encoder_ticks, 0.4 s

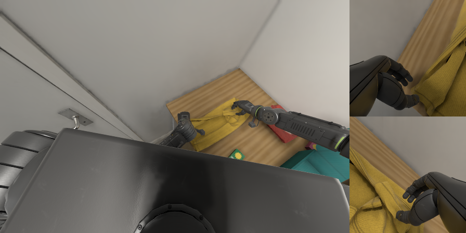R joints 59 67 -103 95 90 -4 -20, 480 -286 862, 14 11 -98, 77 61 18, 25, tips 13 20 105, 17 58 105, 4 58 105, -10 58 102, -23 60 92. L joints -10 -1 -43 109 -40 -75 50, 366 -7 851, 8 1 -100, -99 -15 -8, 26, tips 12 -20 104, 18 -59 106, 3 -59 105, -10 -59 102, -23 -61 92. Torso joints 831. Base. Camera 111 9 1478, 40 7 -91, 18 -98 0
2724,2810,877,3129,3070,2001,1818,25,13,20,105,17,58,105,4,58,105,-10,58,102,-23,60,92,1929,2032,1559,3291,1596,1198,2618,26,12,-20,104,18,-59,106,3,-59,105,-10,-59,102,-23,-61,92,831,0,0,2048

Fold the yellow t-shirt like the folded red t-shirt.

2838,2786,842,3157,2907,1822,2035,25,13,20,105,17,58,105,4,58,105,-10,58,102,-23,60,92,1964,2036,1555,3319,1634,1140,2594,26,12,-19,105,18,-59,106,3,-59,105,-10,-60,102,-23,-61,92,830,0,0,2048
